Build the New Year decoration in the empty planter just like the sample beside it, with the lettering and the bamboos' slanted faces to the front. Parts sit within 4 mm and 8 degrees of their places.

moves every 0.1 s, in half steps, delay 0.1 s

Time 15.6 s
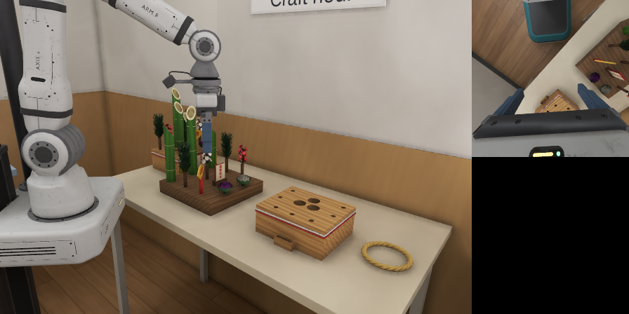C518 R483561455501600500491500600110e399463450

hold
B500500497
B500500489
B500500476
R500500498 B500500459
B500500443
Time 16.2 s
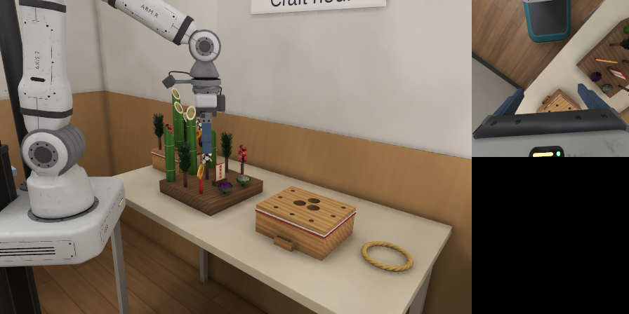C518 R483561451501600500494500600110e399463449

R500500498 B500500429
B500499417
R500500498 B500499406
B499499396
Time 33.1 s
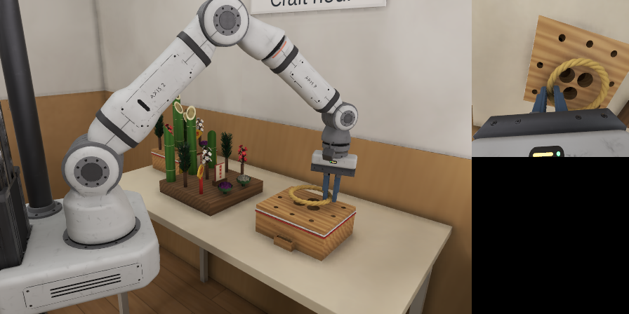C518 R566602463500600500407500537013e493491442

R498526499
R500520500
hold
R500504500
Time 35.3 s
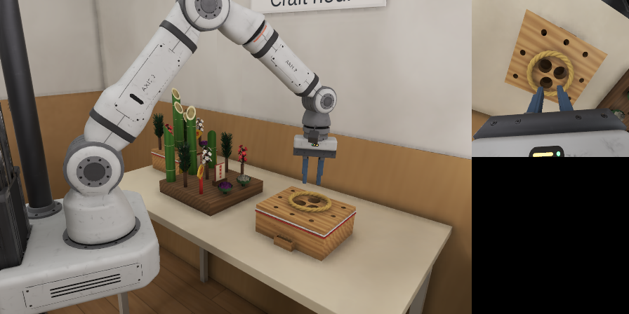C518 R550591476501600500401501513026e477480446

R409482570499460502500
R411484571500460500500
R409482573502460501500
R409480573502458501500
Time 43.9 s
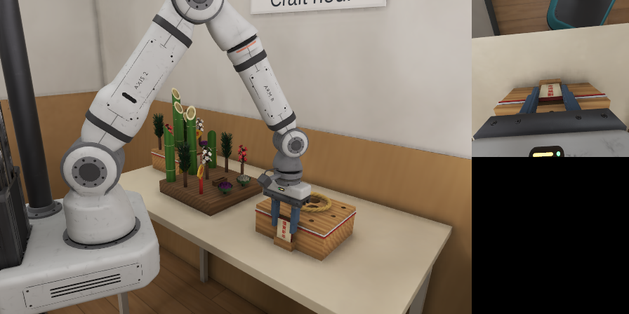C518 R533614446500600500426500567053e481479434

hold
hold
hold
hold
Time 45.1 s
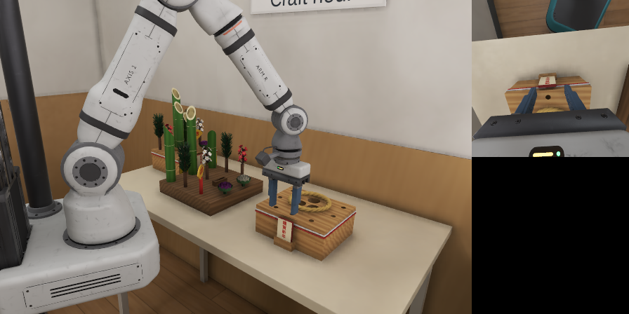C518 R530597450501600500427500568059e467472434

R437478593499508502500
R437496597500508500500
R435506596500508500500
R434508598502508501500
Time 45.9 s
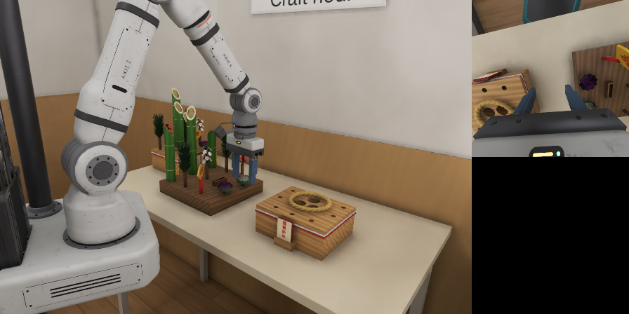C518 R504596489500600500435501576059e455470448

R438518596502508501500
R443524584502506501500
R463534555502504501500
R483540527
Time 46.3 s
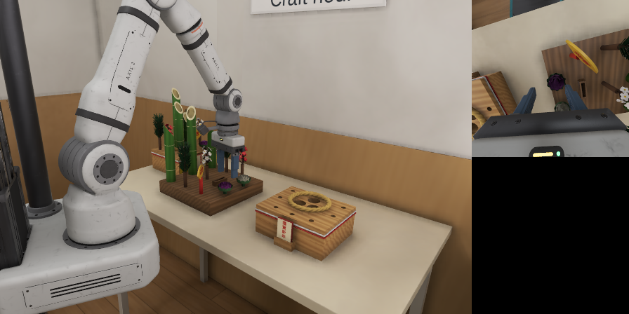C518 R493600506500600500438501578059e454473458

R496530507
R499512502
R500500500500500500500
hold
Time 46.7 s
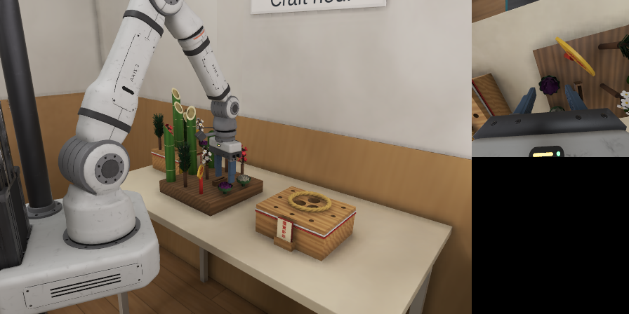C518 R493604507500600500438500579059e456474460

hold
hold
R501512498
R501524498
R501538498
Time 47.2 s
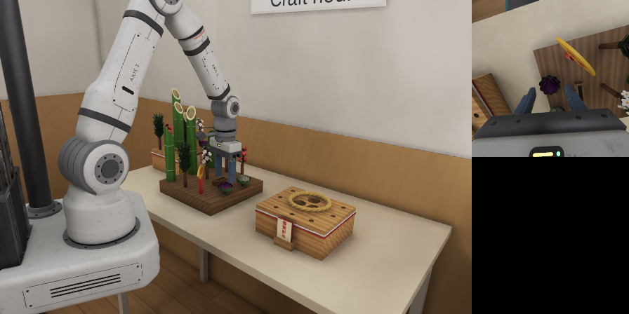C518 R493606506500600500438500579059e457475461

R501542498
R501538498
R500528500
R500514500
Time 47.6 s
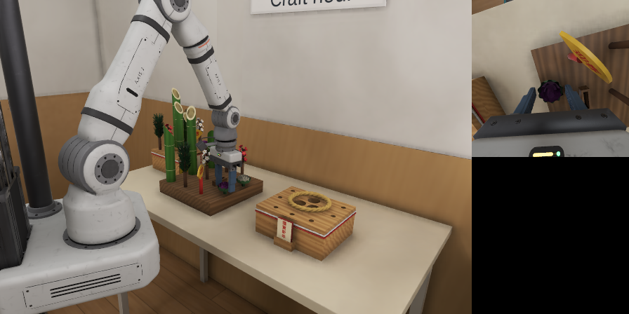C518 R493613506500600500438500579059e460479466

hold
R500500500
R500500500500500500497
hold
hold
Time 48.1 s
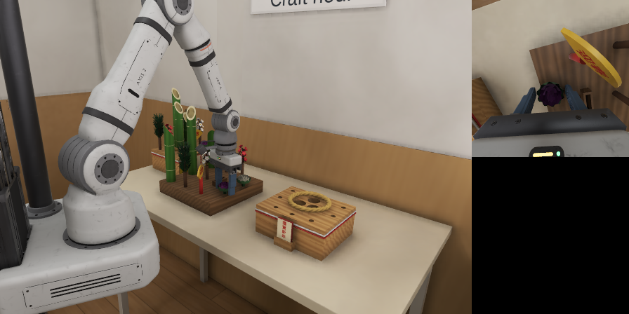C518 R493615506500600500438500579059e461479466

hold
R500498500500500500497
hold
R500500500500500500497
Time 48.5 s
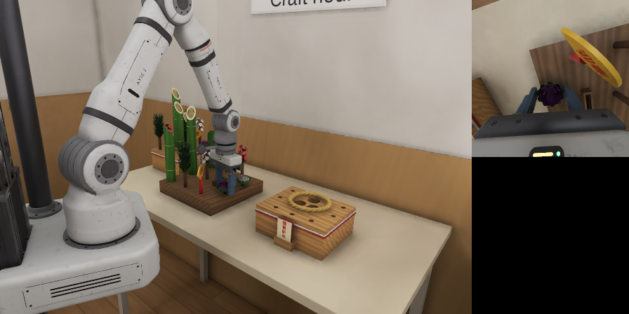C518 R493614506500600500438500579053e461479466

hold
R500500500500500500497
hold
R498498499500500500497
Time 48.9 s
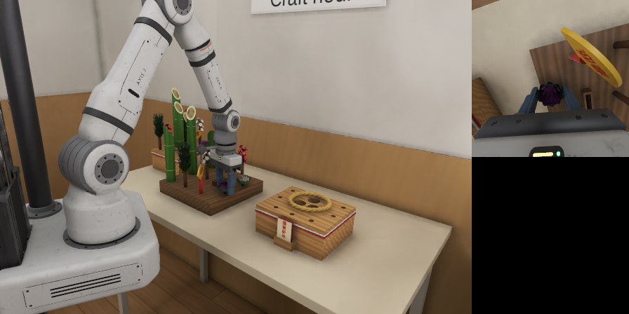C518 R493615506500600500438500579047e461479466

hold
R500500500
R500500500500500500497
hold
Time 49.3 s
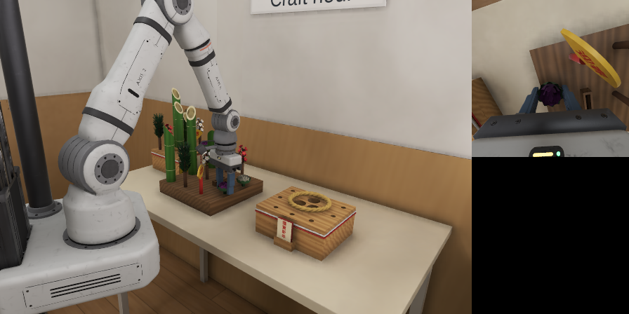C518 R493615506500600500438500579045e461479466

hold
R500500500500500500497
R500496500
R500478500
R500454500
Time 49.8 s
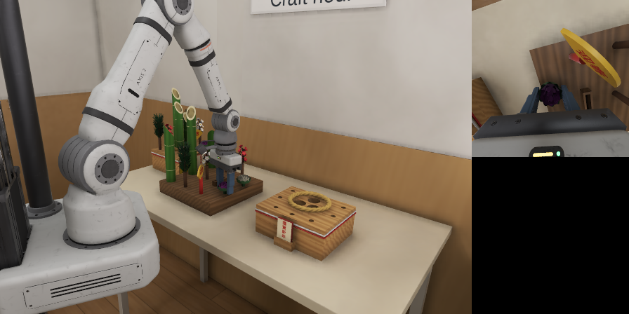C518 R493613506500600500438500579042e460478465

R500432500500500500497
R505420496
R524416477500498500500
R543420454500496500500
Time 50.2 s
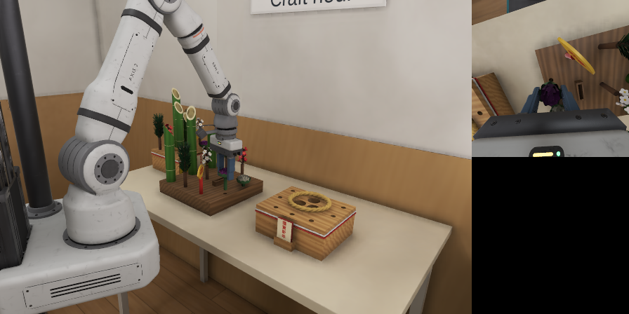C518 R495598505500600500438500578041e454472456

R562438430500496500500
R571460420500494500500
R577478414500492500500
R581486412500492500500
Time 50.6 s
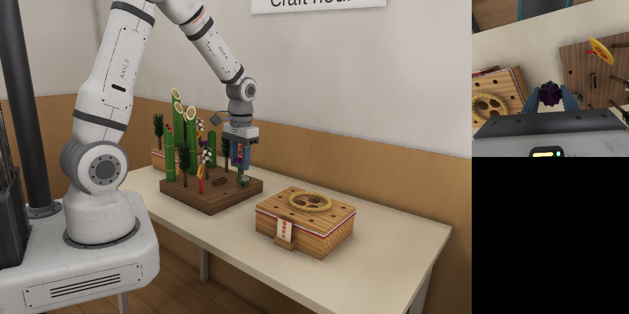C518 R508588489500600501434499576040e454469445

R582490410500494500500
R582492410498494499500
R581492412498492499500
R579492411498492499500
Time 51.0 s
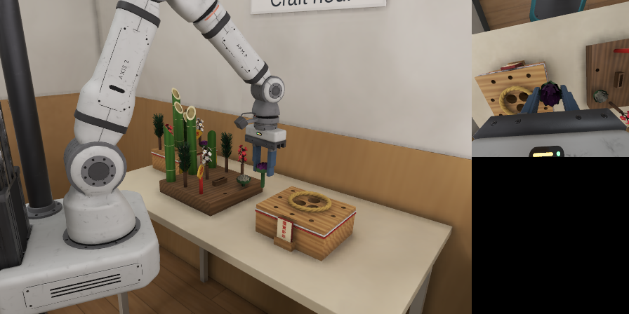C518 R525586471500600501431499572040e460470439

R581492412500492500500
R582492410500494500500
R581496412498494499500
R576502416498494499500
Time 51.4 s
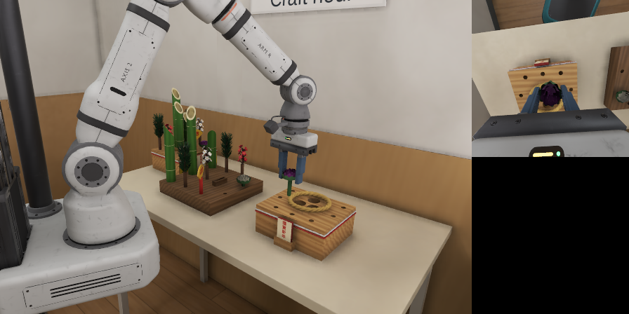C518 R541584453500600501428499569040e468472434

R558516437498494499500
R537528459
R516530482498498499500
R506522494
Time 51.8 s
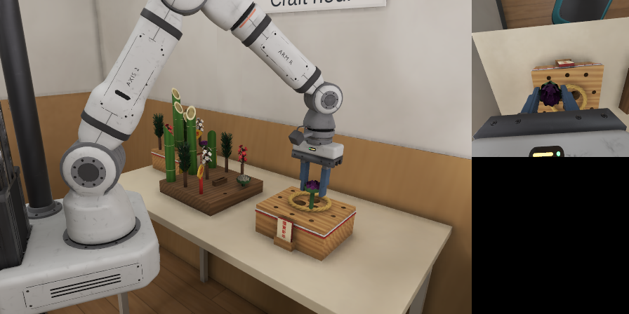C518 R550589443500600500426500567040e476476431

R500512500
hold
hold
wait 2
R498510499
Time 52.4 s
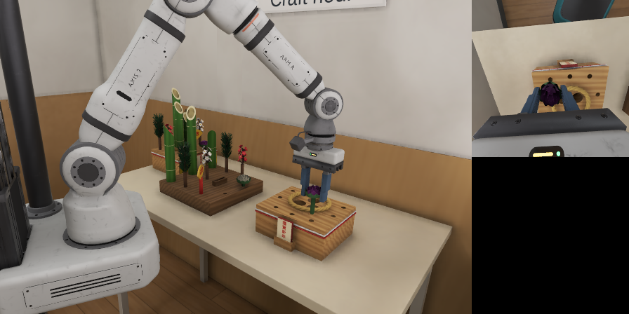C518 R550590443500600500426500567040e477477431

R498522499497500501500
R498526499
R499522502
R500520500
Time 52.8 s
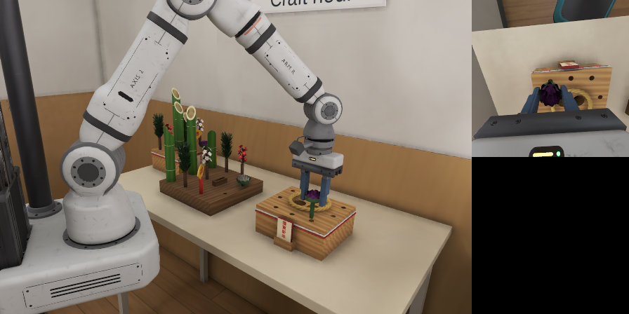C518 R550594443500600499426501567040e479478432

R500524500
R500534500
R498540499
R498538499
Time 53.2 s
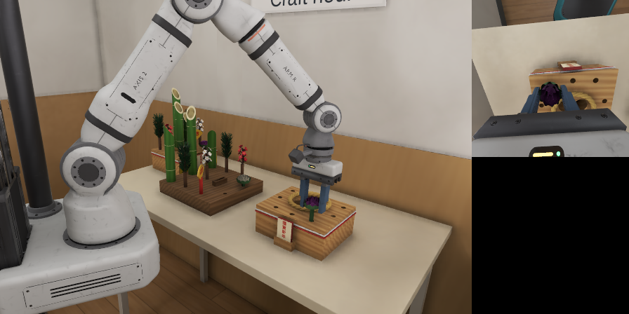C518 R550600443500600499426501567040e482480432

R498530499
R500516500
hold
hold
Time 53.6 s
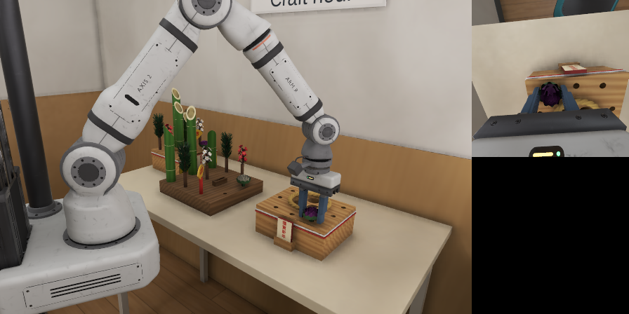C518 R550605443500600499426501567040e485482433

hold
hold
hold
R502500501
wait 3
R500500500500500500516
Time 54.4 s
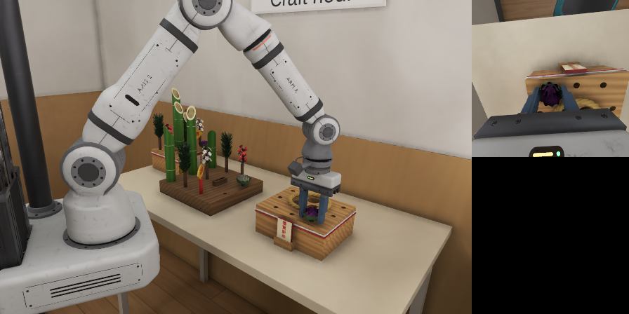C518 R550605443500600499426501567040e485482433

hold
hold
hold
hold
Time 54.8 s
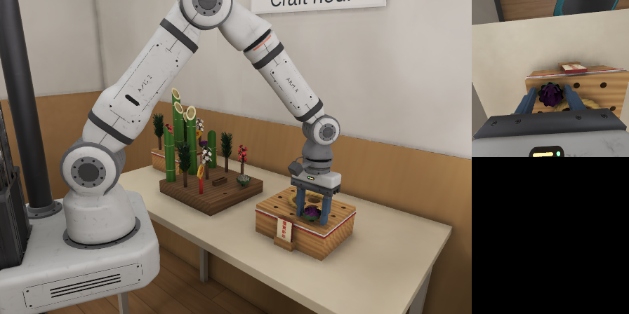C518 R550605443500600499426501567056e485482433

hold
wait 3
R498480499
R499456502
R500426507
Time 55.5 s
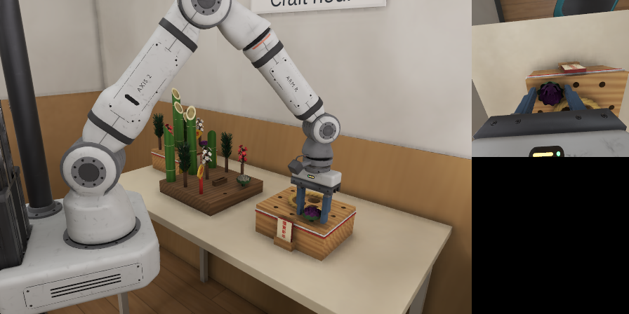C518 R550601443500600499426501567056e482481432

R500414519500496500500
R498426548500488500500
R496450582500482500500
R489482604500478500500
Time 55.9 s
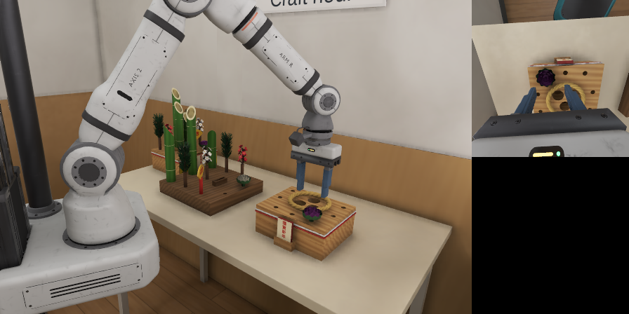C518 R549587453500600499421501561056e475476435

R483502610500478500500
R471514607502476501500
R460518605502476501500
R449518600502474501500
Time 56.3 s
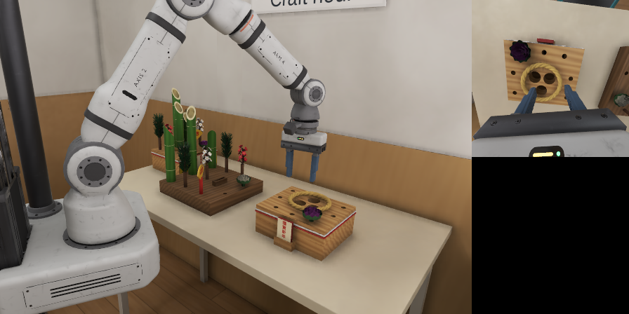C518 R544589475500600499412501548056e474478444

R441516598501474498500
R436516595503474499500
R433516592502476501500
R432516590502476501500
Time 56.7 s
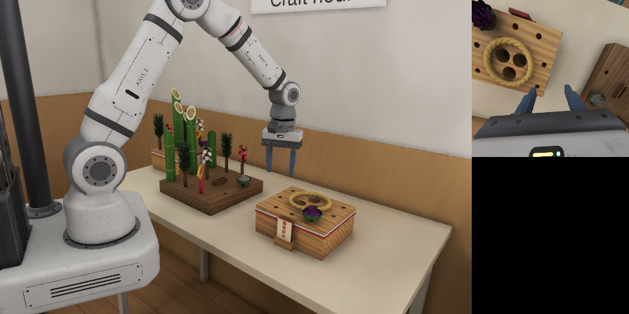C518 R531592494500600499405501531056e470478453

R430518589502474501500
R429520588502474501500
R430522586502476501500
R433526581502478501500
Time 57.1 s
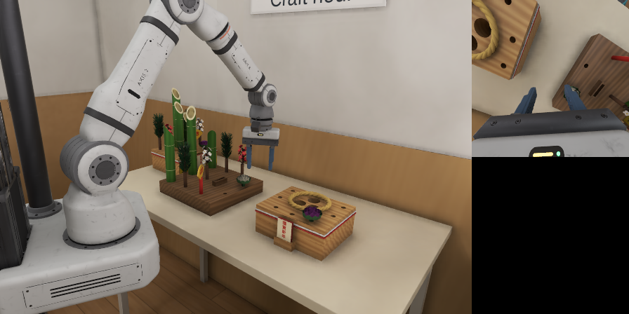C518 R517596512500600500401500514056e466479462

R440530573502480501500
R460536548500486500500
R481538523500492500500
R497524505
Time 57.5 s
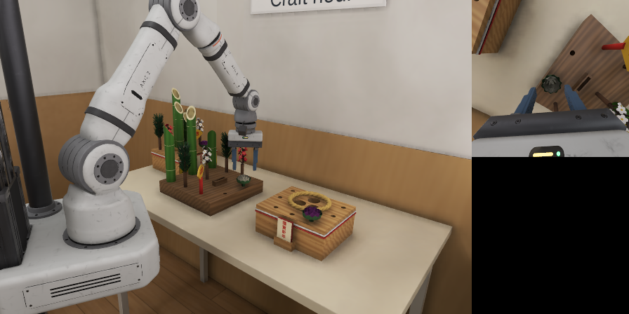C518 R508603523500600499400500503056e464483470

R500510500
hold
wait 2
R500520500
R498540499
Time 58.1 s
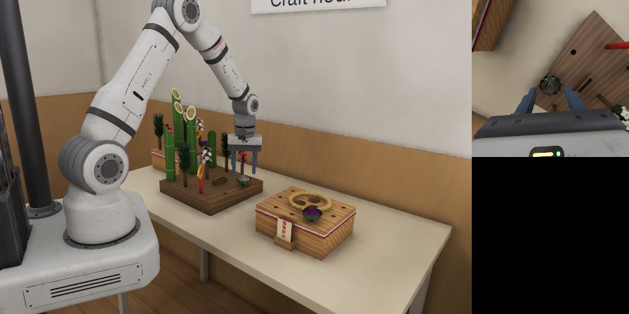C518 R508605523500600500400500503056e465484471

R498552499
R498544499
R498526499
R500510500
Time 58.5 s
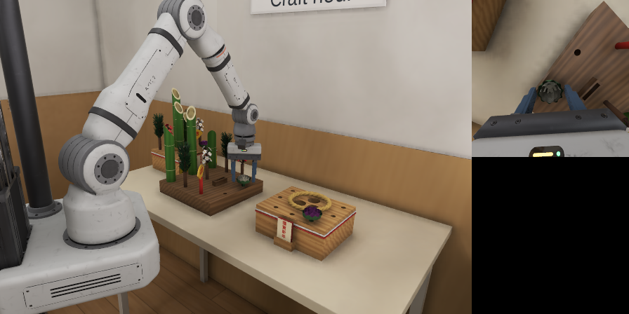C518 R508614523500600500400500503056e468488474

hold
R500500500500500500497
R500498500500500500496
hold
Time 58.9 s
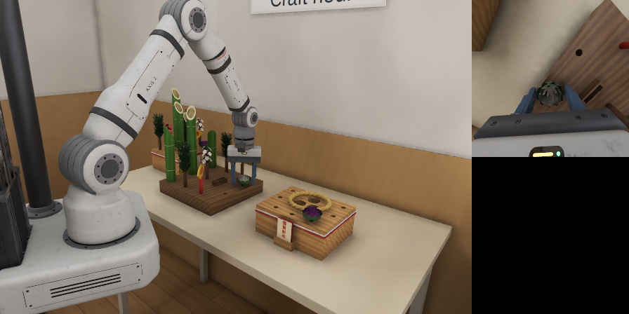C518 R508615523500600500400500503052e468488475

R500500500500500500497
R500500500
R500500500500500500497
hold
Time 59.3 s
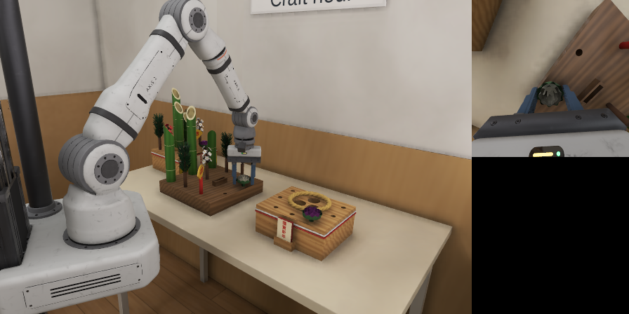C518 R508615523500600500400500503047e468488475

R500500500500500500497
hold
hold
R498500499500500500497
hold
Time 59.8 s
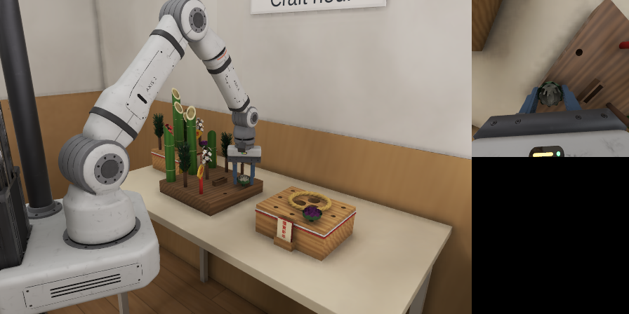C518 R508615523500600500400500503045e468488475

hold
hold
R500498500500500500497
R500496500
R500480500
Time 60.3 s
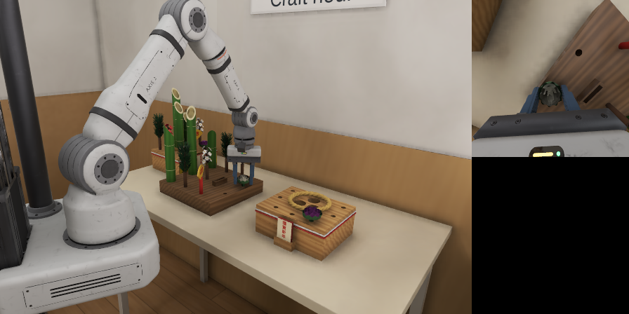C518 R508614523500600500400500503042e468488474

R500458500
R500436500
R502424497500502500497
R508416479500508500500
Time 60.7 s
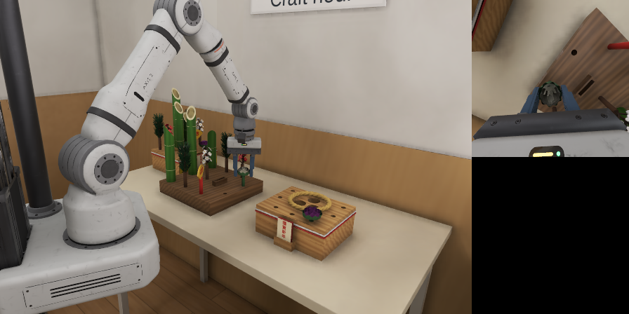C518 R508603523500600500400500503041e464483470

R517416458500514500500
R525432430500522500500
R530454410500530500500
R534474396500534500500
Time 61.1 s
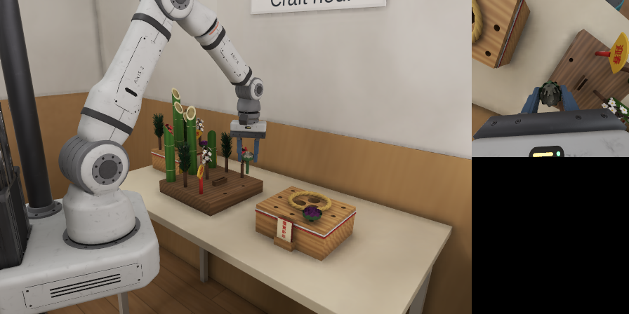C518 R513590510500600500402500518040e460475458

R536482393500536500500
R536486393499534502500
R535486395499534502500
R535488395498534499500
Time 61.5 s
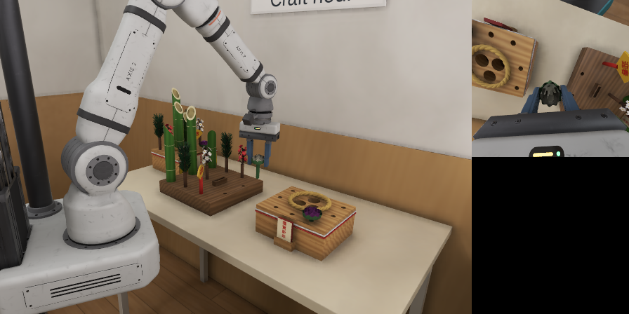C518 R520586488499600501409499541040e460471446

R537488396498536499500
R537492396498536499500
R535498402498532499500
R524516428498522499500
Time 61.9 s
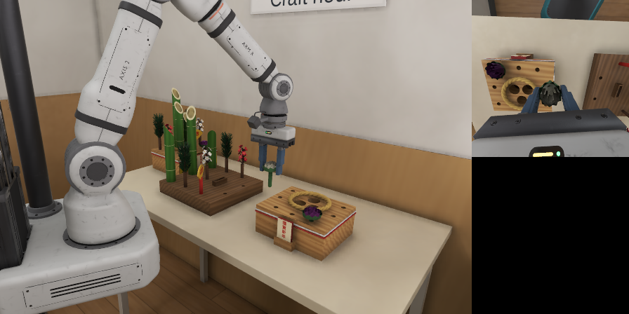C518 R528585467500600501422500562040e460470438

R512530458499512502500
R505530484499506502500
R502520497
hold
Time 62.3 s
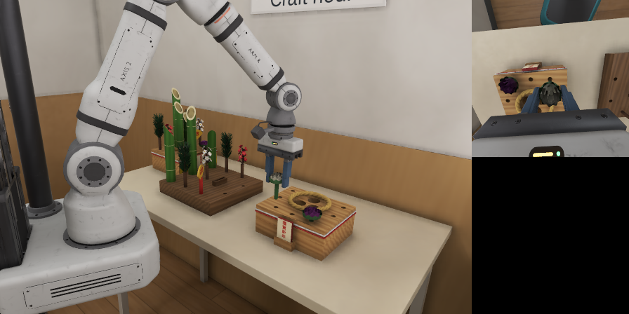C518 R529590462499600500426499567040e464471437

R499504502
hold
R500500500
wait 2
R500510500
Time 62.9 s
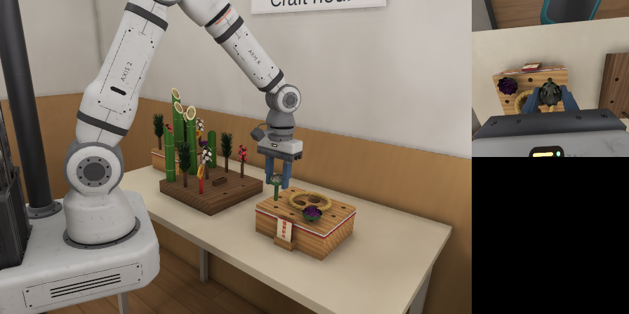C518 R529590462500600500426500567040e464471437

R500522500
R500526500
R500522500
R500520500
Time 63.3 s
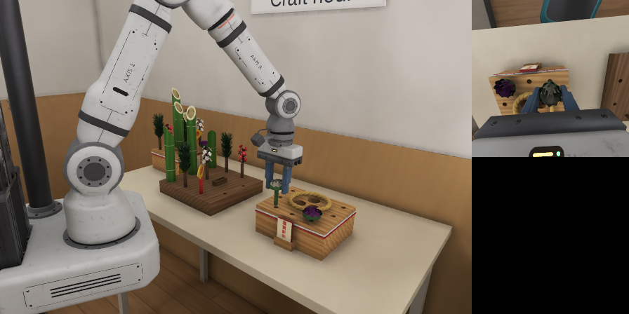C518 R529595462500600500426500567040e467472438

R500524500
R500534500
R498540499
R498538499
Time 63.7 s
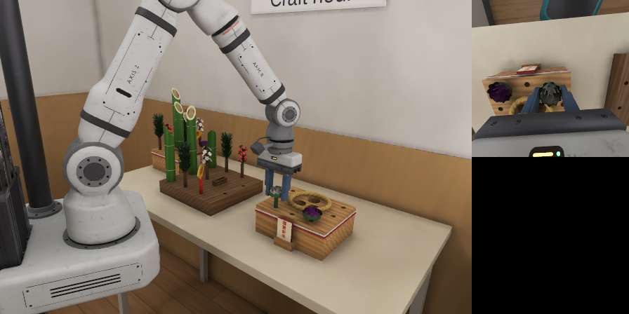C518 R529601462499600500426500567040e471475440

R500528500
R500516500
hold
R500500500
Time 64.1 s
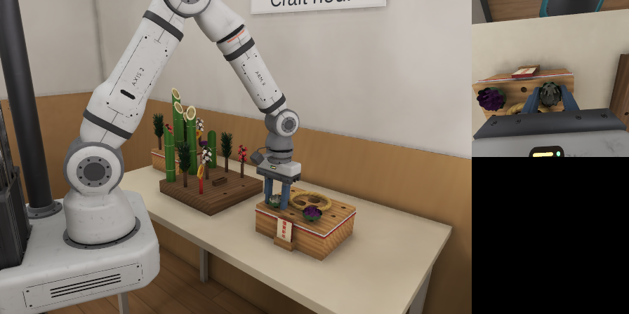C518 R529605462499600500426500567040e474476441

hold
hold
R500500500500500500517
hold
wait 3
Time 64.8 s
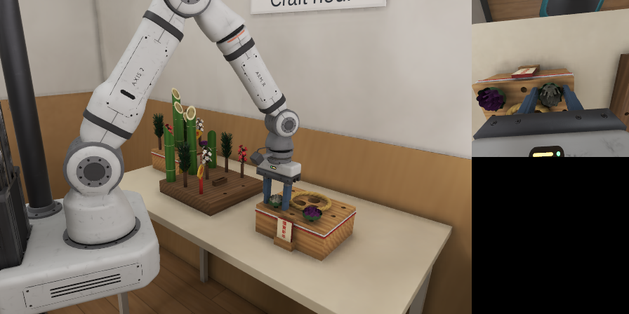C518 R529606462499600500426500567057e474476441

hold
hold
hold
hold
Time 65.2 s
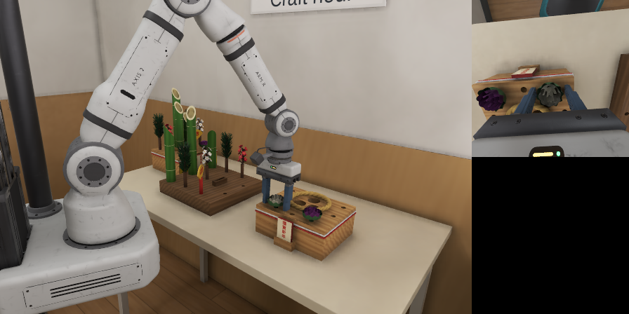C518 R529606462499600500426500567057e474476441

hold
R500478500
R499454502
R494424506501498498500
